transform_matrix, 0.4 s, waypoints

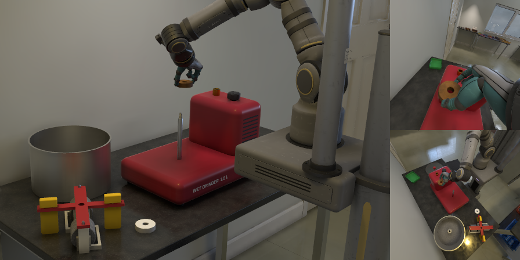R 517 19 294, 49 -11 -87, -22 -98 0, 29, tips 13 10 105, 12 67 105, 5 38 53. Base. Camera -670 1234 731, 65 -69 -33, -72 -69 4
matrix: 0.846 -0.220 0.486 0.517 -0.190 -0.976 -0.109 0.019 0.498 0.000 -0.867 0.294; gripper: 0.029; thumb: 0.013 0.010 0.105; index: 0.012 0.067 0.105; middle: 0.005 0.038 0.053
base: 0.000 0.000 0.000

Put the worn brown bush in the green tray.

matrix: 0.856 0.157 0.493 0.615 0.137 -0.988 0.076 -0.105 0.499 0.003 -0.867 0.301; gripper: 0.014; thumb: 0.014 0.045 0.095; index: 0.017 0.033 0.094; middle: 0.005 0.037 0.053
